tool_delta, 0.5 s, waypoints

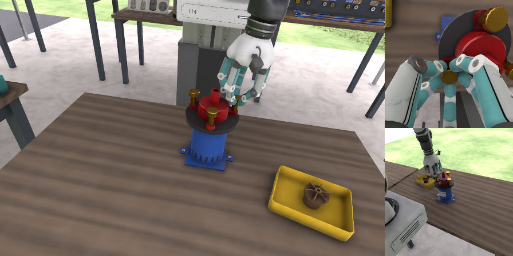R 130 285 511, -11 99 -2, -46 -3 89, 21, tips 0 -18 146, 17 -9 146, 14 13 146, -9 16 146, -17 -2 145. Base. Camera 475, 4 60 80, 100 -7 0

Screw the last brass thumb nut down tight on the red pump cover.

R504502471500501500504t500499500i502500500m502501500r499502500l499500499 B500500500
